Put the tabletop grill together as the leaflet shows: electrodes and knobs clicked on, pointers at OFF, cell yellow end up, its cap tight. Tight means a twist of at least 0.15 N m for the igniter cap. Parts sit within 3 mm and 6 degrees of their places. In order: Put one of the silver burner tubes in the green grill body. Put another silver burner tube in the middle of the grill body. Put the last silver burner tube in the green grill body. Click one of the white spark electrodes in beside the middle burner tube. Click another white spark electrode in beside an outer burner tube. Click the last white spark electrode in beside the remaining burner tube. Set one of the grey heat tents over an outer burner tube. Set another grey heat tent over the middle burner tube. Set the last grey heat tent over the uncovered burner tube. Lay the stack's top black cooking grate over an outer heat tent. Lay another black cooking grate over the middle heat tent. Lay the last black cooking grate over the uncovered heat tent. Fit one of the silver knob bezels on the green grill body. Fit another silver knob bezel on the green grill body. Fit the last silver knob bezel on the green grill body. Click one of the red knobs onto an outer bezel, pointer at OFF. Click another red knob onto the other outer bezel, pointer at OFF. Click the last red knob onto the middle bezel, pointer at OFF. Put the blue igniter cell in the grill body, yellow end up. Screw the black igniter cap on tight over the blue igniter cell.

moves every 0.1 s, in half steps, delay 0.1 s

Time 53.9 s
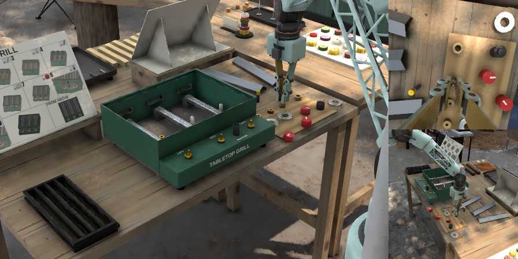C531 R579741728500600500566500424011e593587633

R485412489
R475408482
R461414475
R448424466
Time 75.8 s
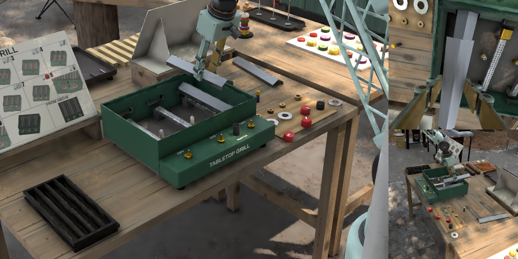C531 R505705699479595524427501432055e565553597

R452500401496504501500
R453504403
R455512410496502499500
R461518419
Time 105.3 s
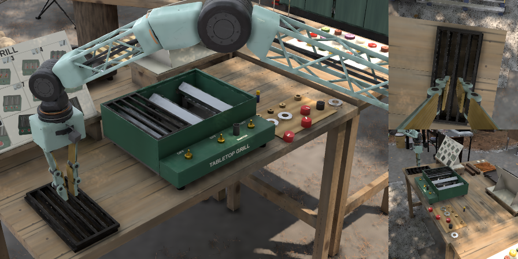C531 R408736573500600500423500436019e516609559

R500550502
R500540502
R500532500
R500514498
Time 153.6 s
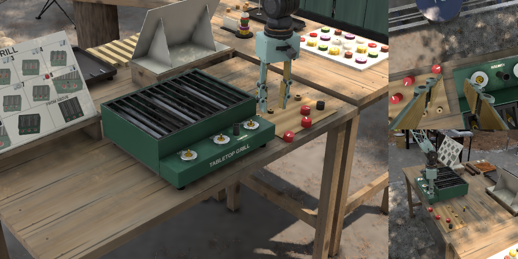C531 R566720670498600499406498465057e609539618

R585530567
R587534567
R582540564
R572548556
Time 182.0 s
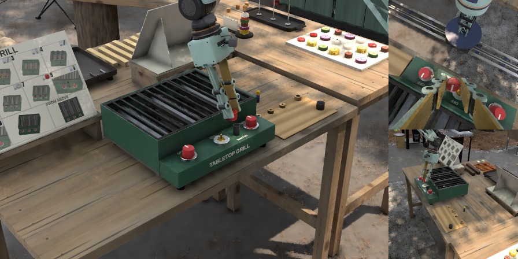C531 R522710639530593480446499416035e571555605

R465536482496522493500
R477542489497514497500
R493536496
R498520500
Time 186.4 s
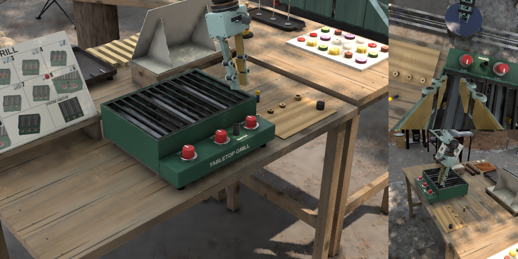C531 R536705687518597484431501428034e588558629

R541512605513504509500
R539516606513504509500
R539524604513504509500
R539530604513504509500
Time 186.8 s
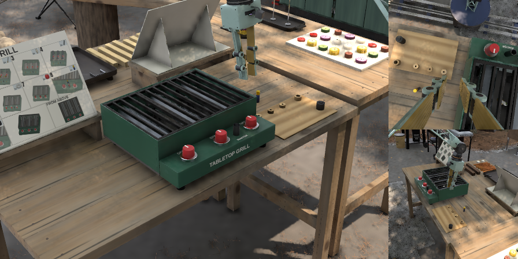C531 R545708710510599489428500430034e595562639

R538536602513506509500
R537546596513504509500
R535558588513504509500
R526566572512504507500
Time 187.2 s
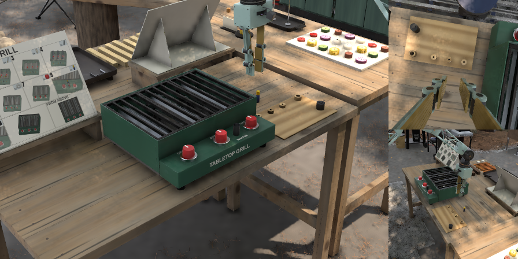C531 R553716731504600495426499433034e601570651

R520574555510504506500
R511570534
R504558517507500502500
R499538504
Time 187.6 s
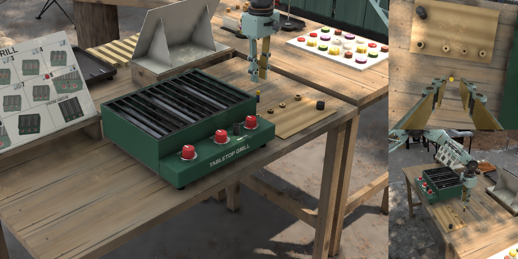C531 R557729741501600498424499435034e602578657

R498516500
R498504499
hold
hold
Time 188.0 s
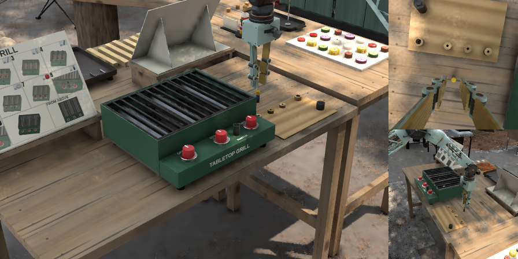C531 R557734742500600500424500434034e602579658

hold
R500520500
R500540500
R500546500
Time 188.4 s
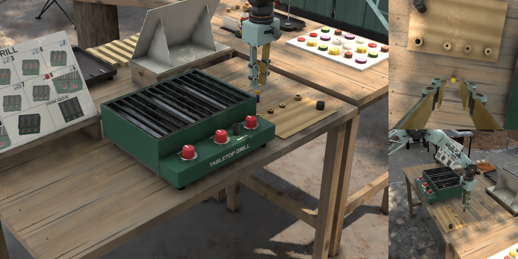C531 R557737741500600500424500434034e601581659

R500532500
R500514500
hold
hold
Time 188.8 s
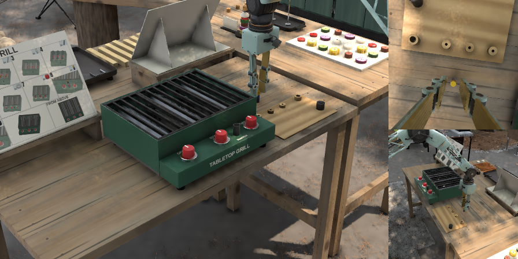C531 R557743742500600500424500434034e600584661

R500500500500500500466
hold
hold
hold
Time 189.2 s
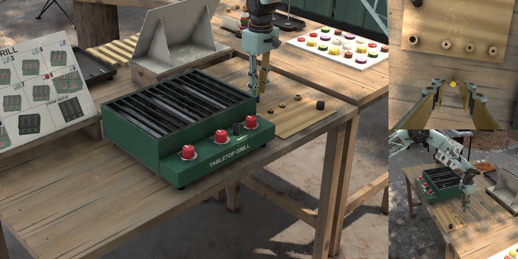C531 R557743741500600500424500434028e600584661

hold
hold
hold
hold
R500480500
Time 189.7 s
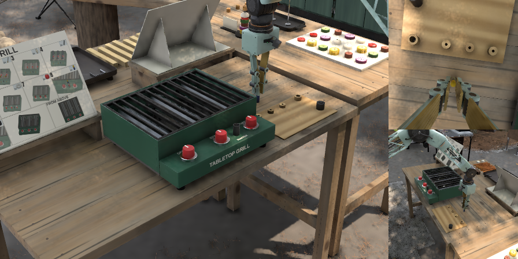C531 R557743741500600500424500434013e600584661

R500460498
R498434492
R494420485
R493414471
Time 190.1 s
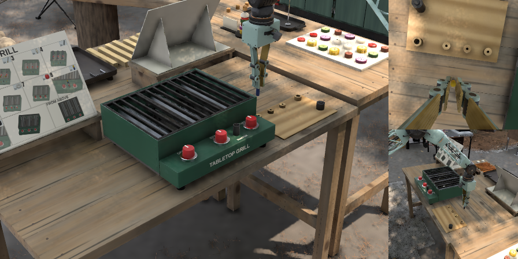C531 R557733740500600501424500434013e602579658

R489416457
R483424440
R479428427
R477438417
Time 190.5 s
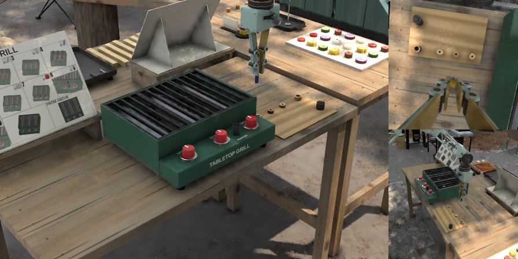C531 R553713728500600502424501434013e603562643

R476448411
R472454404
R473460402
R473468400
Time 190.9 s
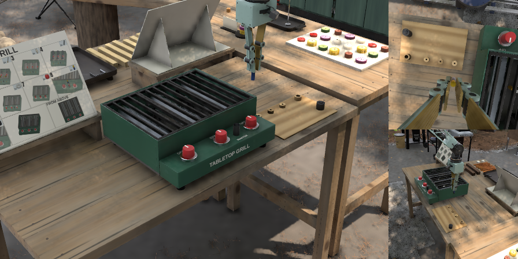C531 R547703708500600502424501435013e603549629

R472474398
R470476398
R470480396
R472484396
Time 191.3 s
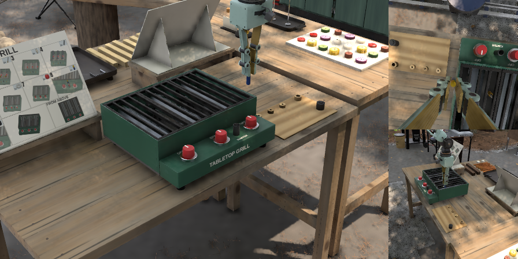C531 R542698689500600502424501434013e602542618

R471488394
R471494394
R472502396
R474512404
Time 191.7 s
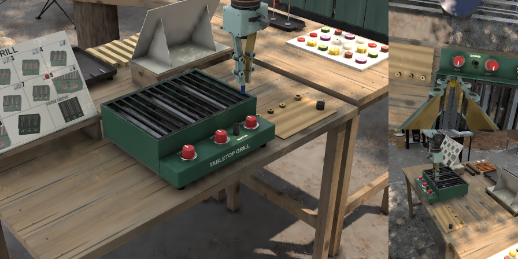C531 R536696667500600502424501435013e600536604

R474522414
R478538431
R485550448
R492552469
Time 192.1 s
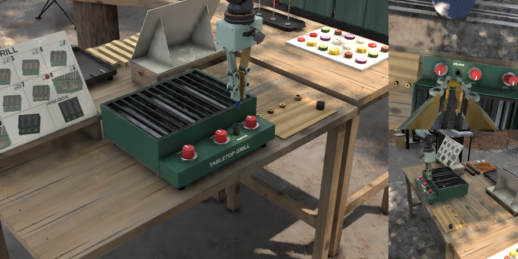C531 R531702650501600501424501434013e596534596

R498542484
R499522496
R500508500
hold
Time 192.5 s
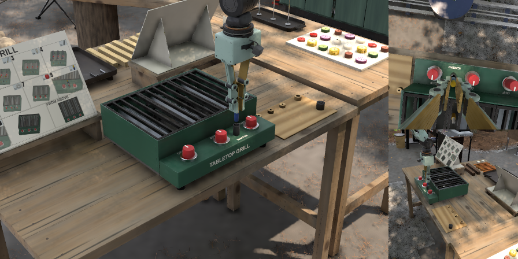C531 R530709647500600500425500434013e592537598

hold
R500512498
R500524498
R500528500
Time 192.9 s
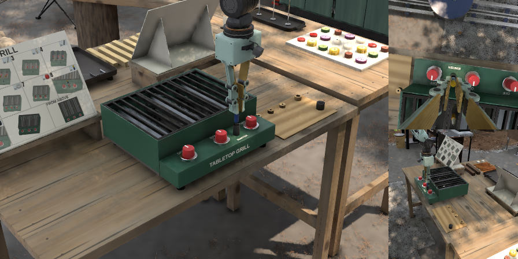C531 R530712647500600500424500434013e590538599

R502522500
R502522500
R500524500
R498522500
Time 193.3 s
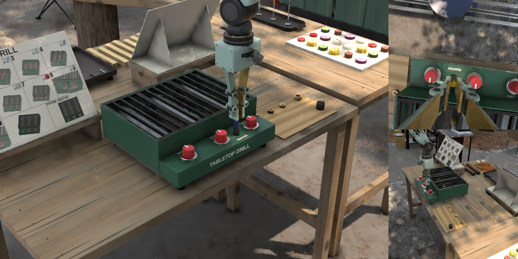C531 R530717647500600500424500434013e588541601

R500522500
R500522500
R500520500
R500512500
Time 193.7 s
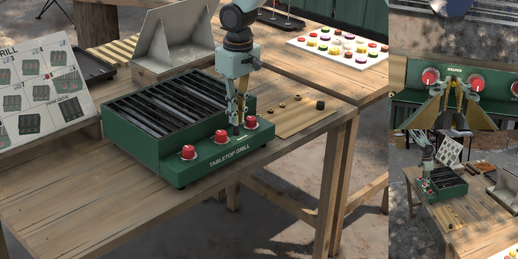C531 R530721647500600500424500434013e586542602

hold
hold
R500502500500500500515
R500502500500500500513
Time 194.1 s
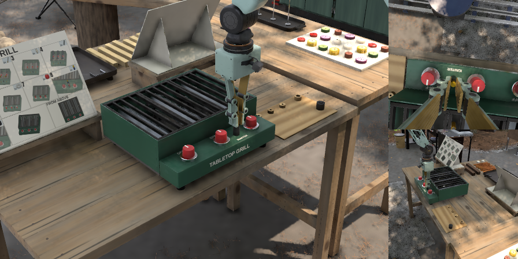C531 R530722647500600500424500434013e586543603

hold
hold
R500488500
R500468500
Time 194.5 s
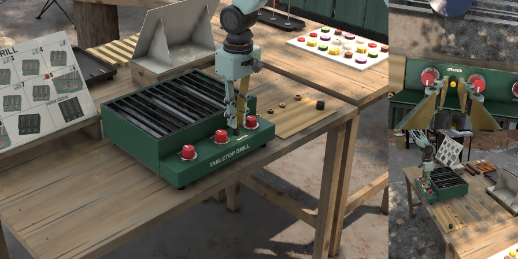C531 R530721647500600500424500434026e586543602

R507448504
R516440515500496500500
R528446528498490500500
R541458541498484499500
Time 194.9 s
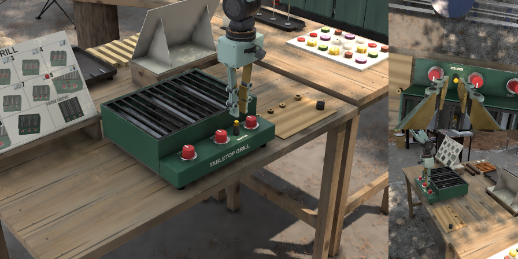C531 R533710650499600500427500432026e594537599

R557472554500478498525
R568484563500470498500
R575494568500464498500
R575502570501464498500
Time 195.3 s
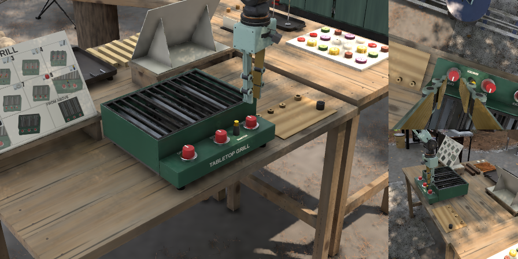C531 R547705663500600499443499418047e603535605

R575508568502464500500
R573512568502464500500
R575516570501464498500
R573518568503464497500
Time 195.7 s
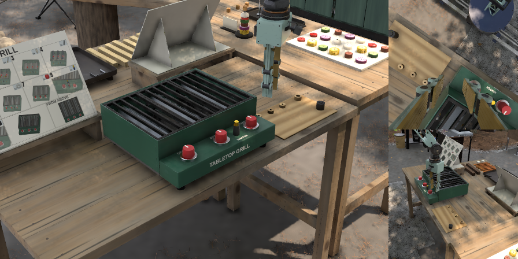C531 R563708677499600498467498406051e611536614

R573520568503464497500
R572522566503464497500
R573524568503464497500
R573524568504464499500
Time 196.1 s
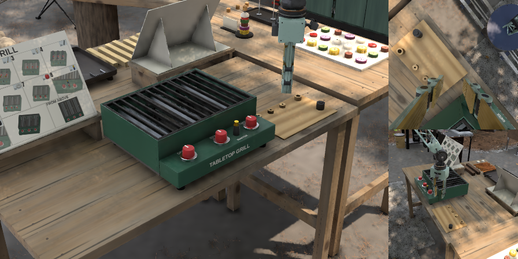C531 R577712690499600498491498400051e616538622

R572526566504464499500
R572530566503464497500
R571532567503464497500
R569536567503464497500
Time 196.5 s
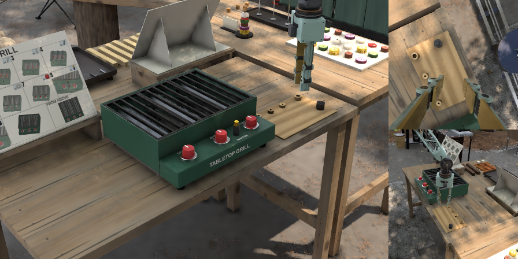C531 R594718706499600498522499402051e625545636

R570538565504464499500
R568544563504464499500
R562552559504470499500
R552558549503480497500
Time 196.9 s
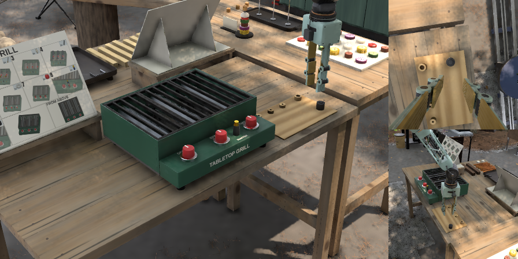C531 R609727719499600498546499411051e632553648

R537554534503488497500
R521546519
R508532508504498499500
R501516504
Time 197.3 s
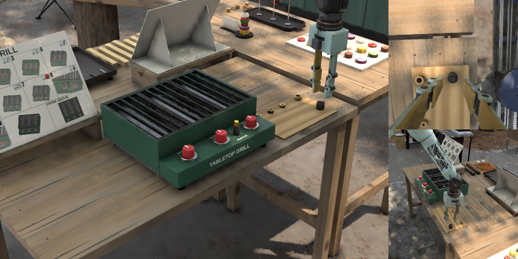C531 R615736724499600498551499414051e634559654

hold
hold
R498514499
R498530499502500500500
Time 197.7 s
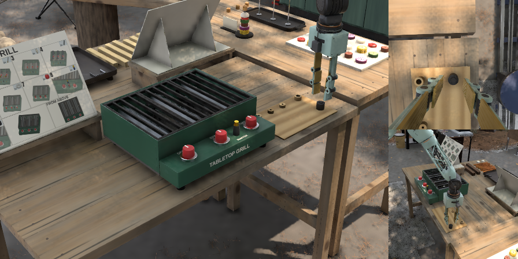C531 R614738724500600500551500414051e634560655

R500540500
R500538500
R500530500
R500524500
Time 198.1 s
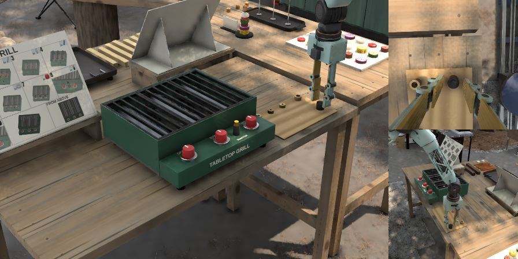C531 R614746724500600500551500414051e632565659

R500512500
hold
hold
R500498500500500500460
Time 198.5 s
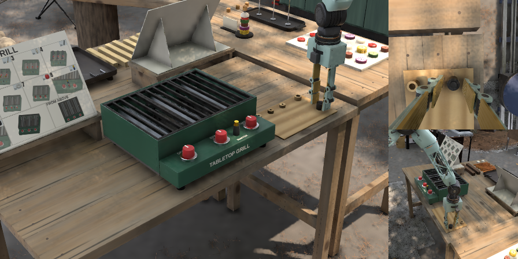C531 R614748724500600500551500414051e632566660

R500500500500500500460
R500500500500500500460
R500500500500500500460
R500500500500500500470
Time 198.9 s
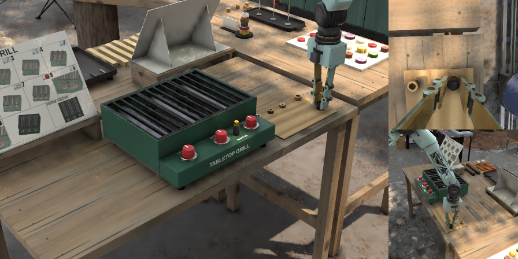C531 R614748724500600500551500414030e632566660

hold
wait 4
R500478498
R497456497
R486432487500496500500
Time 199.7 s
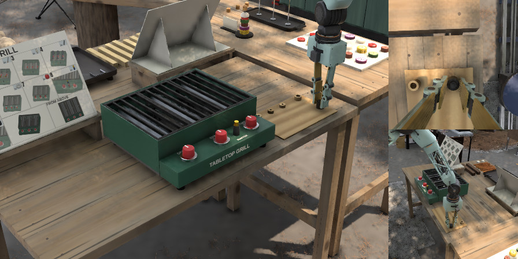C531 R614745724500600500551500414030e632565659

R473428476500490498500
R457426459498480499500
R445430452498472499500
R438440443498466499500
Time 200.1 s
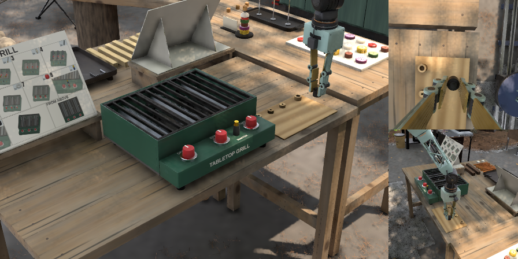C531 R606728716500600502563501422030e629551645

R435448438496464501500
R432456437496464501500
R430460435496464501500
R428462434496464501500
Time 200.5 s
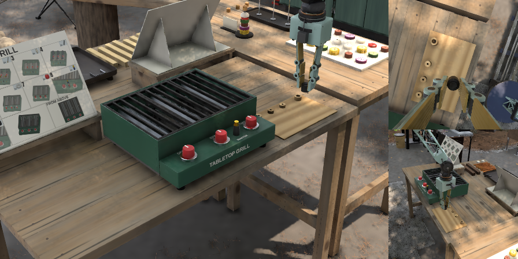C531 R591718703501600502581500442030e623543632

R428464434496464501500
R426468434496464501500
R426470434496462501500
R425472432496462501500
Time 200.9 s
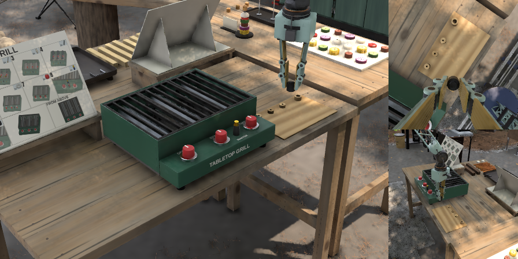C531 R576710689501600502594499466030e616538620

R425474432497464503500
R425476430497464503500
R425478430496464501500
R425480430496464501500
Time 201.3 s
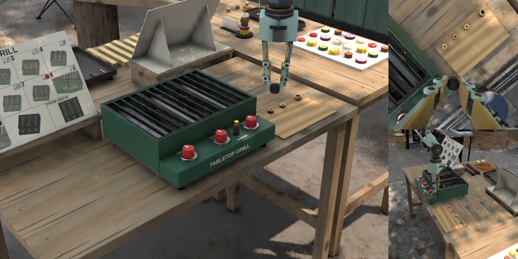C531 R560705674501600502600499492030e609534610

R425484430497464503500
R423490431497464503500
R423496431497464503500
R425506432496468501500
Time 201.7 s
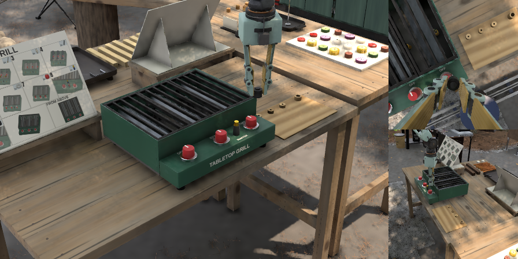C531 R543702659501600502598499519030e602533601

R432516437496472501500
R444532450497480503500
R460542463497488505500
R476546479497494505500
